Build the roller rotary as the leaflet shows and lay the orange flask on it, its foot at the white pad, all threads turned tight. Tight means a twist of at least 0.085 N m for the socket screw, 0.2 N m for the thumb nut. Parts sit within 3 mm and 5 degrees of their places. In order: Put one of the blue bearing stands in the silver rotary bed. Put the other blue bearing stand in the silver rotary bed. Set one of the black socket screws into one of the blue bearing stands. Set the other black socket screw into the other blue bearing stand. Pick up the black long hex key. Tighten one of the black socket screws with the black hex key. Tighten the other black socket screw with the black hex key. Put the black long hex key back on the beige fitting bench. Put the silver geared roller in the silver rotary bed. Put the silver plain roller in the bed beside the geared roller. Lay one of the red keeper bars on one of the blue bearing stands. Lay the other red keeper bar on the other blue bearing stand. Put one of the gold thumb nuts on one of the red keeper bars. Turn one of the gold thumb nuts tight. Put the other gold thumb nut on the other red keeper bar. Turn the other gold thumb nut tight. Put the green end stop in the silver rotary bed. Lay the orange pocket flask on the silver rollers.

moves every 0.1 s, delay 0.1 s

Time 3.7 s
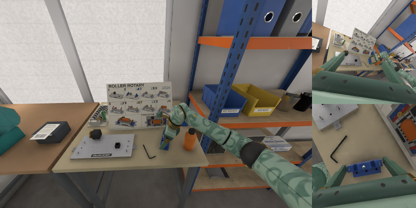C532 R510625355464593508522500598106e584584304 L396541285547526584585461465110e380591209 E486532

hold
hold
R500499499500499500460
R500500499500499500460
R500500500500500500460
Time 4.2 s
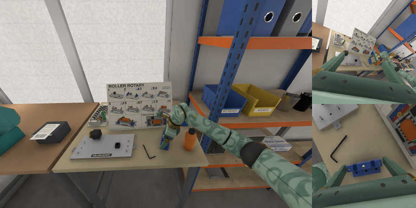C532 R510625355464593508521500598090e584583304 L396541285547526584585461465110e380591209 E486532

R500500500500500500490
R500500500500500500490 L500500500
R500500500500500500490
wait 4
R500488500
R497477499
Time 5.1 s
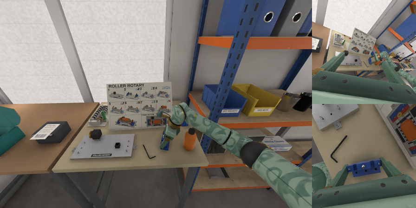C532 R510624355464593508521500598090e584583304 L396541285547526584585461465110e380591209 E486532

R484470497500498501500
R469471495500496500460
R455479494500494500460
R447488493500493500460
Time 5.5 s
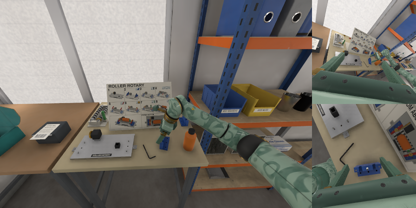C531 R503613354463593507518500598091e580578308 L396541285547526584585461465110e380591209 E486532

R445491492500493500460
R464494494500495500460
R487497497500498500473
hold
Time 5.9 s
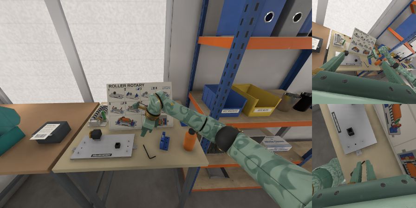C532 R482609351463593503508500600000e563574313 L397541285547526584585461465110e381591209 E486532

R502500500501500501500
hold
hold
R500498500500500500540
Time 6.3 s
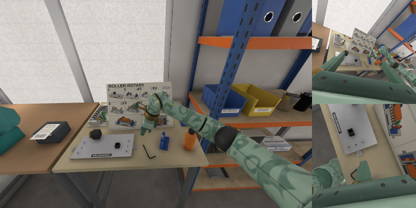C532 R482609351463593503508500600000e563574313 L396541285547526584585461465110e380591209 E486532

R501489500500500500540
R503479500500500500540
R516476501500502500540
R531479504500505500540
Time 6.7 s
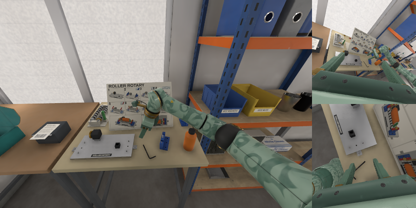C532 R483605351463593503508500600055e564572314 L396541285547526584585461465110e380591209 E486532

R544490506499506500525
R550502507499507501500
R545511506500506501500e535511488
R534516504500505500500
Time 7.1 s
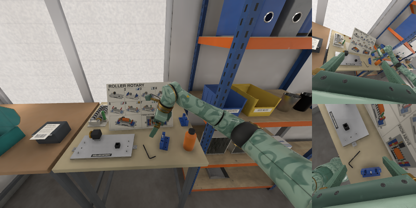C532 R500600353463593506517500599106e579570312 L396541285547526584585461465110e380591209 E486532

R519517502
R508515501
R502512500
R501507499
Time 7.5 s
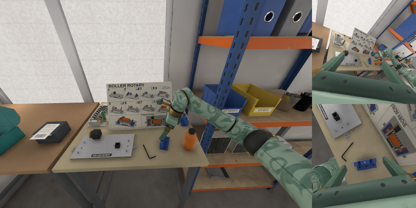C532 R510607355463592508521500598106e586574308 L396540285547526584585461465110e380591209 E486532

R500503499
hold
hold
hold
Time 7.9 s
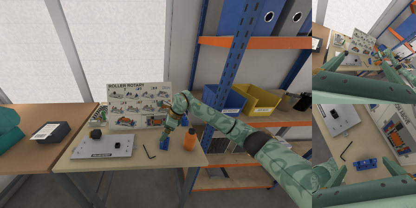C532 R510609355463593508521500598106e586575308 L396540285547526584585461465110e380591209 E486532

hold
R499510500
R499521499500501500500
R499526499
R498526500500501499500
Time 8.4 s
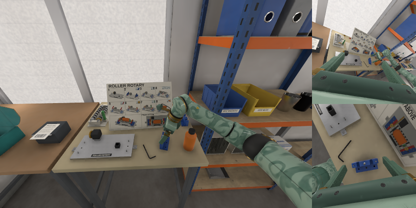C532 R509617355463593508522500597106e586579306 L396540285547526584585461465110e380591209 E486532

R499523500
R500518499500500500500
R501510499
hold
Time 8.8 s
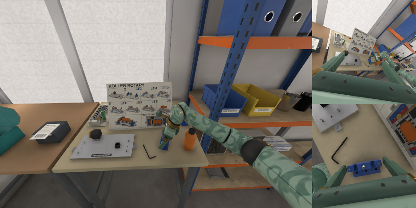C532 R509625355463593508523501597106e585582305 L396540285547526584585461465110e380591209 E486532

hold
hold
R500499500500500500460
R500499500500500500460
R500500499500500500460
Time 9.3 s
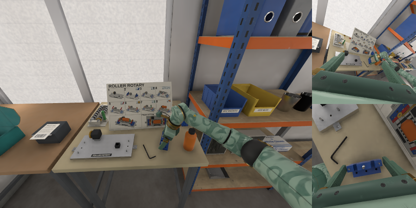C532 R509625355463593508523500597092e585582305 L396540285547526584585461465110e380591209 E486532

R500500499500500500490
R500500500500500500490
R500500500500500500490
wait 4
R499488500
R496477499e498493504
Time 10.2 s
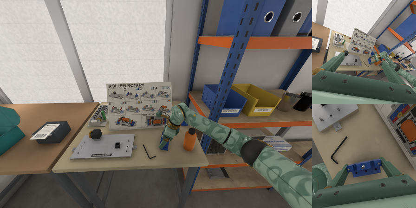C532 R509624354464593508523501597090e585581305 L396540285547526584585461465110e380591209 E486532

R484470497501498500500
R470470495501495500500
R457477494500494500500
R448486492500493500500
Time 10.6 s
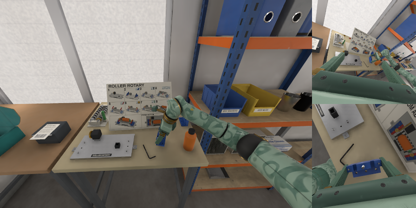C531 R502614354463593507519500598090e580578309 L396541285547526584585461465110e380591209 E486532

R445490491500492500500
R444490491501492501500
R444490491501492501500
R447492491501492500500
